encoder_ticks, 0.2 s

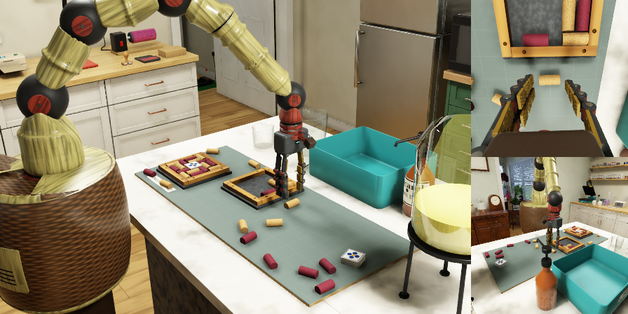R joints 49 35 31 74 0 40 -119, 461 -491 71, 0 1 -100, 94 -34 -1, 56. Torso joints 385. Base. Camera -879 -1191 832, 76 51 -40, 53 -84 -5
2603,2448,2400,2888,2049,2505,696,56,385,0,0,2048

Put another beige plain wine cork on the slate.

2604,2449,2402,2887,2048,2496,690,56,385,0,0,2048
